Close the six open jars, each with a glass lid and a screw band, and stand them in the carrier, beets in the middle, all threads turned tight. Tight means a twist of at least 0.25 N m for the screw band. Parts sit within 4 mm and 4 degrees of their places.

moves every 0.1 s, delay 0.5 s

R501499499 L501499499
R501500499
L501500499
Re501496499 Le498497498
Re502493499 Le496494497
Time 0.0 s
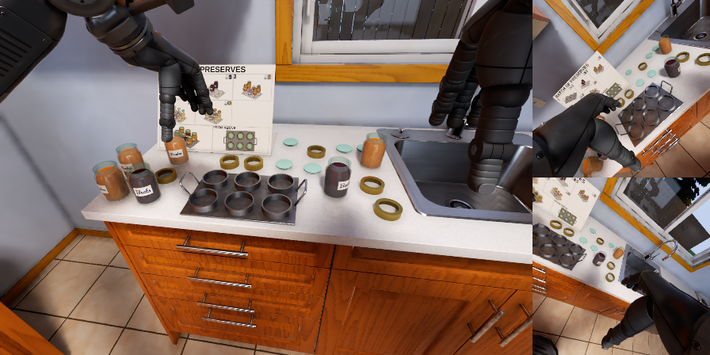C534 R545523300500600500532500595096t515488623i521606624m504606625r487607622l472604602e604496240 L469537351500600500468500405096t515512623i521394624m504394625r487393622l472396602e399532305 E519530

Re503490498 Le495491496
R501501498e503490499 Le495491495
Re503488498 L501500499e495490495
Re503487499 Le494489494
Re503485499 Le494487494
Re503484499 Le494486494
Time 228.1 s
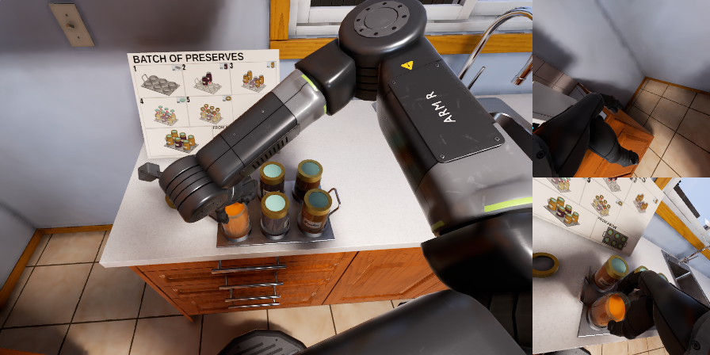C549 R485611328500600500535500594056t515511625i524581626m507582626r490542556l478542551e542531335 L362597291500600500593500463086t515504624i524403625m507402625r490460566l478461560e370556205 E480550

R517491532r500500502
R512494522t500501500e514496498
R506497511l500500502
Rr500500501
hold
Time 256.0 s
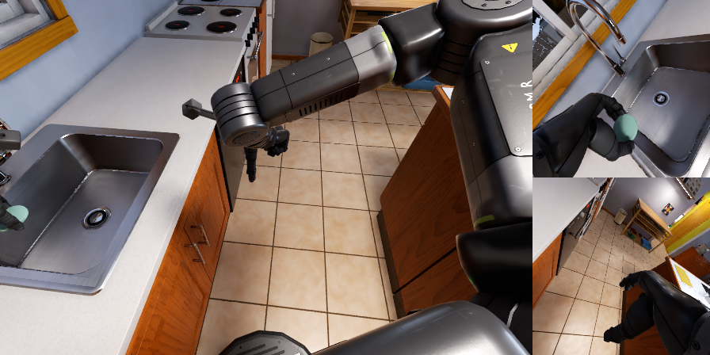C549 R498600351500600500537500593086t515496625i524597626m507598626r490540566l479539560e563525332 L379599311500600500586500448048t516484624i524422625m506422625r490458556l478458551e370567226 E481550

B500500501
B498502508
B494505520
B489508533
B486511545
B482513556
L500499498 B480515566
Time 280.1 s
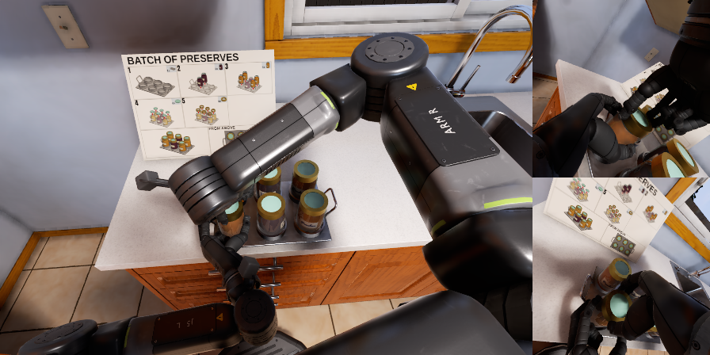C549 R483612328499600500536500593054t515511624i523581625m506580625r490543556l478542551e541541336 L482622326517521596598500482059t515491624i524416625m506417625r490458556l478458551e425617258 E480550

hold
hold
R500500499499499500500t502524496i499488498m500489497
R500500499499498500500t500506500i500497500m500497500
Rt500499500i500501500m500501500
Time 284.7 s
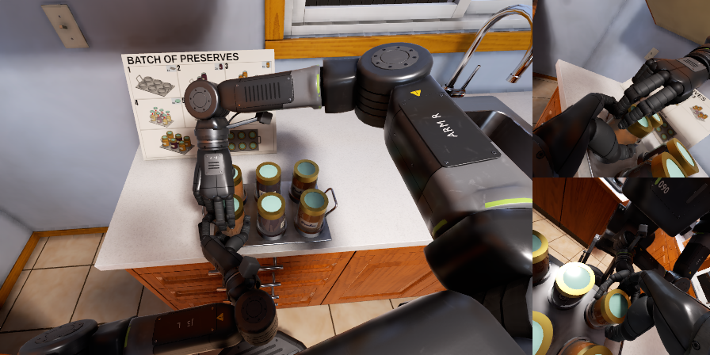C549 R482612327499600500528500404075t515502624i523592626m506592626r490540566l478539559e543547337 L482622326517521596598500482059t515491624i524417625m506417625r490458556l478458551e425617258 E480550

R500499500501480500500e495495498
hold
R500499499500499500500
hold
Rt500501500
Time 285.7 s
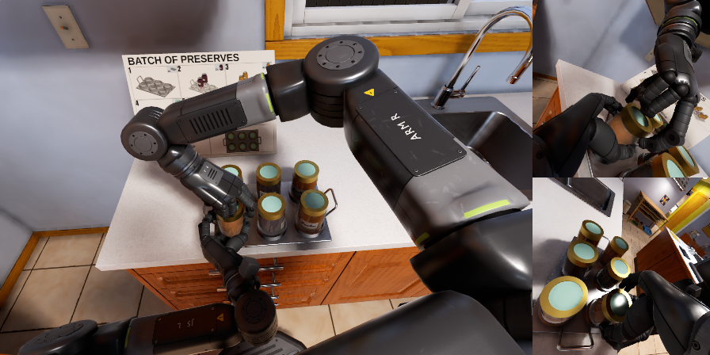C549 R482612327500600500597500475075t515502624i523592626m506592626r490540566l478539559e530544334 L482623326517521596598500482059t515491624i524417625m506417625r490458556l478458551e426617258 E480550

R500499499500502500500t501520498i499493500m500492498r500501498l501501498
R500499499500509500500t503533493i499487498m500487496r500500497
R500499499500520500500t503534492i499484498m500484496l501501497e503501501
R501499499500535500500t503535491i499481497m499481495r500500497
R501499499500549500500i498481497r500500497l500500498
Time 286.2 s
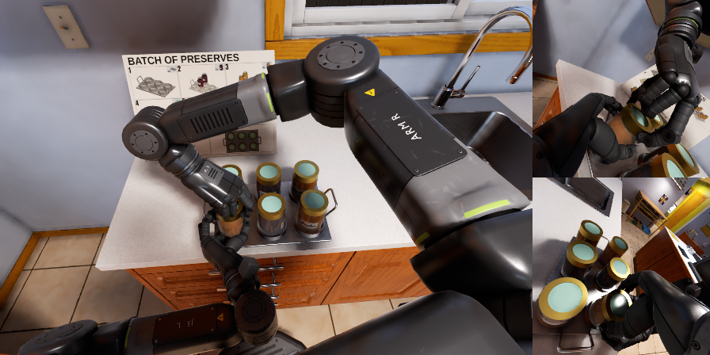C549 R483612327500600500596500474057t515510625i524582626m506582626r490540566l478539559e530544334 L482623326517521596598500482059t515491624i524417625m506417625r490458556l478458551e425617258 E480550

R501499499500557500500r500500497l500500498e529509508
R501499500500559500500t504535491r500500497l500500498e535504507 Le500496499
R501499499500559500500
R501501498500558500500r500501497l500501498e548503504
R501499498500559500500e550499502
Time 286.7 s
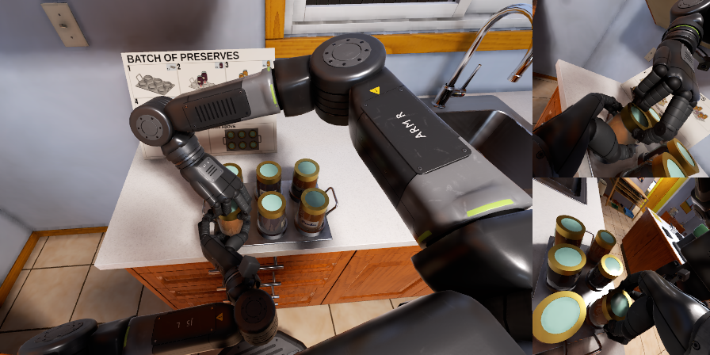C549 R483611327500600500576500435054t515513624i524582625m506582625r490540562l479540556e534545335 L483621326517521596598500482059t515491624i524417625m506417625r490458556l478458551e426617258 E480550

R500499498500559501500e553493498
R500499498500559501500r499501499l500501498
R500499498500559501500e548485492
R500499498500555501500
R499499499500548501500r500501499e524472491
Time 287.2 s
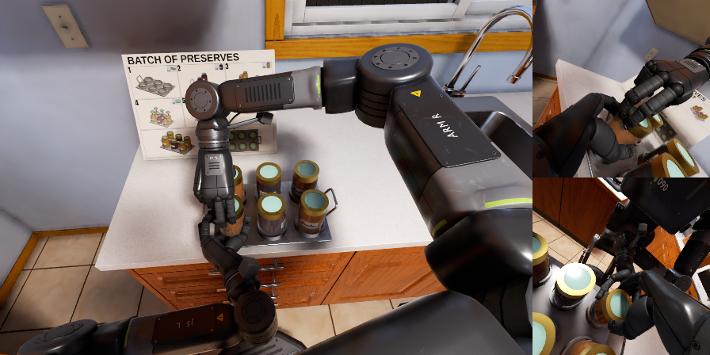C549 R483613327501600501487501401054t515512624i524582625m505582625r491541558l479541553e554547338 L482623326517521596598500482059t515491624i524417625m506417625r490458556l478458551e425617258 E480550

R499499498500543500500
R499498498500534500500
R498498498500524501500e492464493
R498499499500518501500e482460492
R499499499500517500500 Lt504464493i497519498m500519496r499499500
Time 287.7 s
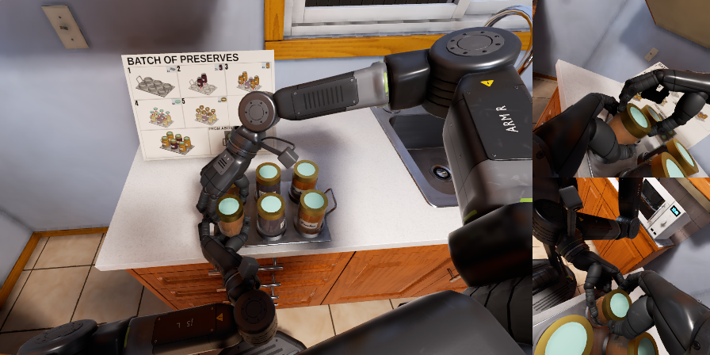C549 R483613328500600500412500453054t515513624i524582625m505582625r490542557l478542551e574538334 L482622326517521596598500482059t515491624i524417625m506417625r490458556l478458551e425617258 E480550

R499498498500516500500e475462489
R500499497500515500500
R500499498499515500500
R500499498499520500500
R499500499500530500500
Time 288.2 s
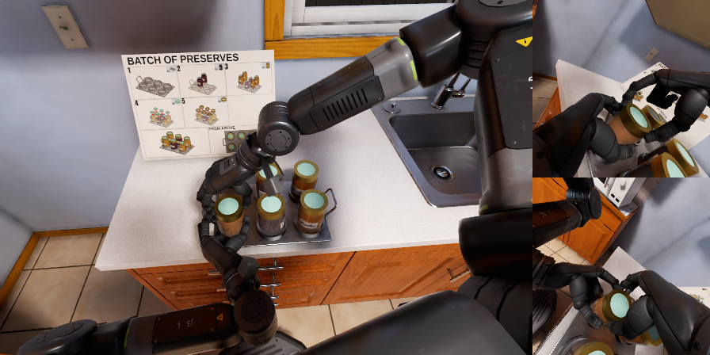C549 R483613327500600500400500495054t515512624i524582625m505582625r490542556l478542551e569519330 L482622326517521596598500482059t515491624i524416626m506417625r490458556l478458551e425617258 E480550

R499499500501539500500
R499499500501546500500t507536491m501482496r500501500
R498499499501553500500e475521512
R498499499500558500500e456513510
R498499499501560500500
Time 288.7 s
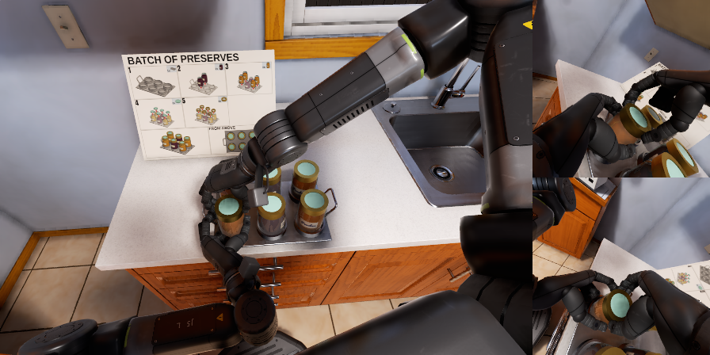C549 R483613327501600499403501526054t513513624i524582625m505582625r490542556l478542551e572522331 L482622326517521596598500482059t515491624i523416626m506417626r490457556l478458551e425617258 E480550

R499499499501560500500e441511504
R499499499501561499500e440507500
R499499499500556499500e449505497 Lt502464492i499519497
R499499499500547499500
R500499499500536499500
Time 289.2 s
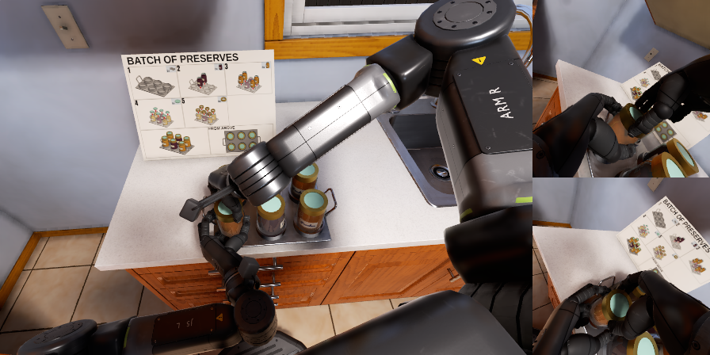C549 R483613327500600499450501586054t515512624i524582625m506582625r490543556l478542551e564532335 L482622326517521596598500482059t516491624i523416626m506417626r490457556l478458551e425617258 E480550

R501499499500527499500
R501498499500518499500t514535492i496483498
R501498499500510499500t517533493
Rt520532493i495485498m498482496
Rt521531494m498483496 Lt505465493m499521494
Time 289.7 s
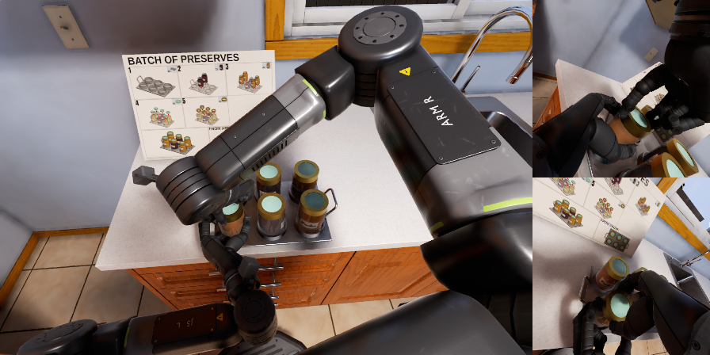C549 R483613327499600500536500593054t510513624i525581625m507583625r490543556l478542551e540536335 L483622326518521596598500482059t515490624i523416626m506417626r490457556l478458551e425617258 E480550

Rt522530494i495486498m498484496
Rt513523497i497489499m499488498 Lt504473496i499514498m499516496
Rt504508500i498496500m500496500 Lt501491500i500505500m500505499
R501498499t497500500i500501500m501500500 Lt500501500i500499500m500499500
Rt497500500i500501500m500501500 Lt500501500i500499500m500498500
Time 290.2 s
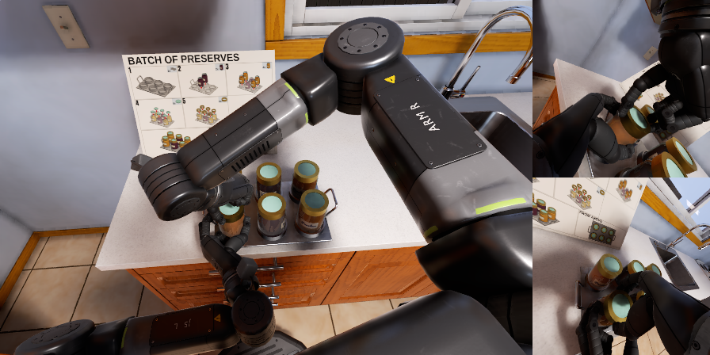C549 R482613327500600500552500585054t507513624i526581626m507583626r490543556l478542551e536539335 L483622326520521596598500480058t513490624i524416626m507416626r490457556l478458551e424616258 E480550

R501497499t498499500i500502500m500502500 L501499498t500501500i499498500m500498500
R501491499t499499499i500502500m500503500 L500497491t499501500i499498500m500498500e501507491
R501483499t501495499i500505500m500506500r500499501l500499501 L498495482t500506500i500495500m500495500r500501501l500501501e499512480
R505475497t505490500i499510500m500510500r500498504e506478497 L495493473t500510500i500489500m500491500r500500503e498516469
R510468496t507486500i498514499m499514499l501498505e509463494 L492491467t501511500i500489500m499489499r500501504l501502505e495515462
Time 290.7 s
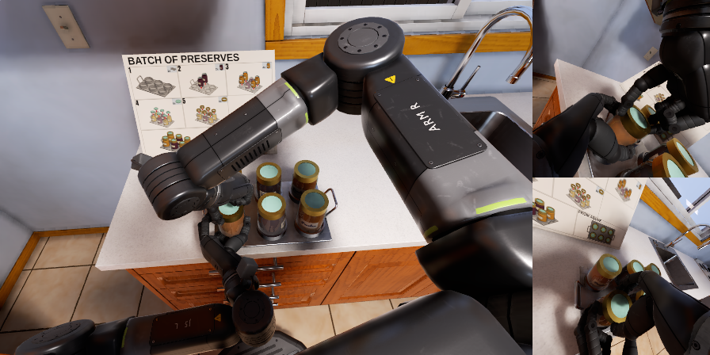C549 R483613327500600500553500585058t507510624i526583626m508584626r490543556l478542551e536539335 L482622326518521596598500482063t514492624i524415626m507414626r490457556l478458551e425617258 E480550

R518462494t506490500i498510499m499510499r500499507l500499504e516447488 L482490467t501507500i500493500m499494499r501503505l501501503e487513456
R525459493t503496501i499504500m499504500l501498504e522441483 L470490470t501502500i500499500r500502506l501501506e478507452
R528463492t502500501m500499500r500500504l501498503e527452484 L462490476e472502451
R525468493m500498500r500500502l501499503e526463485 L462490480r500499503l500501504e472497452
R519476494r500500502e520471486 L469492485r500500502e479496460
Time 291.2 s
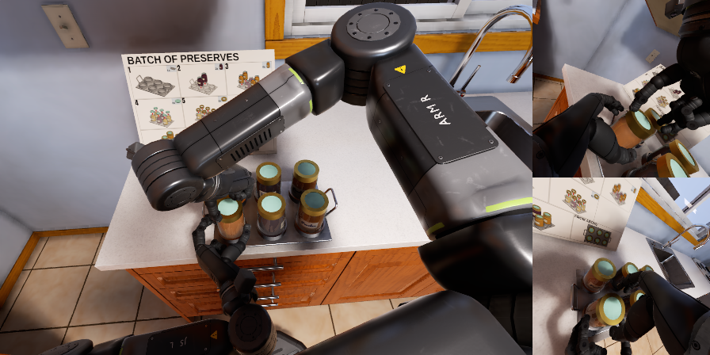C549 R484605327500600500554500584074t510503624i525591626m507592626r490541558l478541552e537535334 L481620319517522596598500482079t514500624i524405626m507407626r490458558l478459552e425620251 E480550

R514482497e515479489 L477494490e486496469
R508491498l500501501e509490494 L488497495e494498482
R503497500
Ll501500500
hold
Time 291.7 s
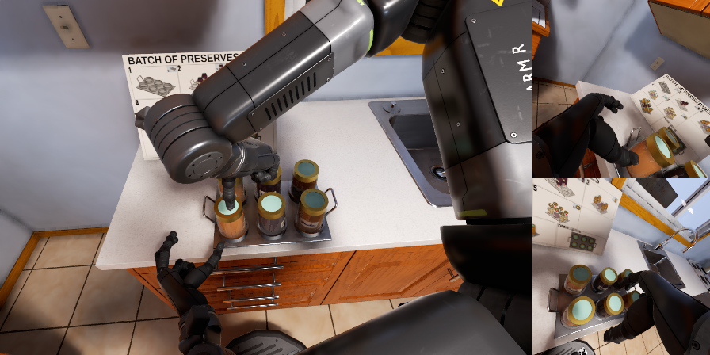C549 R496587324500600500554500584086t515496625i524597626m507598625r490541565l479538558e549508327 L464616306517522596598500482086t515504624i524402626m506403625r490459565l478461559e413623225 E480550

hold
hold
hold
L500500501
R500500501
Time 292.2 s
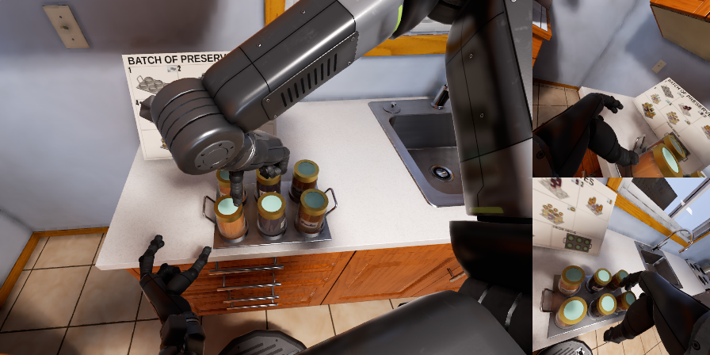C549 R498585324500600500554500584086t515496625i524597626m507598625r490541566l479539559e551506325 L461615304517521596598500482086t515504624i524402626m506403625r490460566l479461559e411622220 E480550

hold
hold
hold
hold
hold
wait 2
